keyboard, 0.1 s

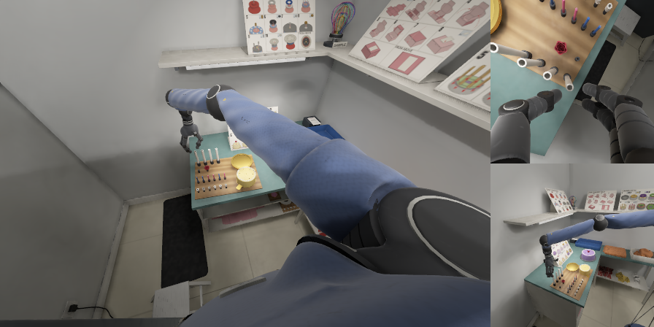R -351 736 831, -4 99 -11, -79 -10 -61, 35, tips 0 -30 176, 15 28 178, -15 28 178. Base. Camera 909, 0 73 68, 100 0 0

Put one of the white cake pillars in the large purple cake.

-
